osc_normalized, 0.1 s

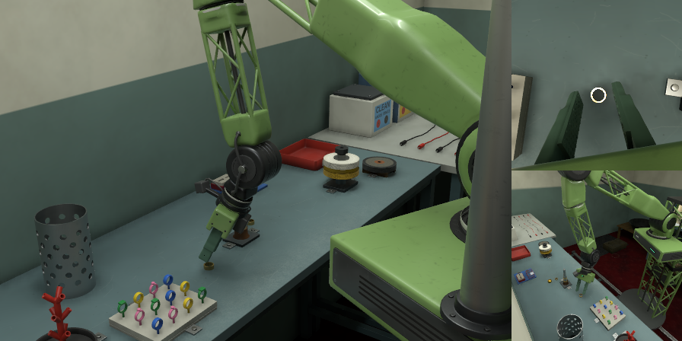R 661 198 834, 32 33 -89, 72 -70 0, 39. Camera -452 685 1483, 82 -45 -35, -49 -87 -2

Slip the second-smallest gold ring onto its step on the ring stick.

[0.002, 0.004, -0.004, 0.000, 0.000, 0.000, 0.31]
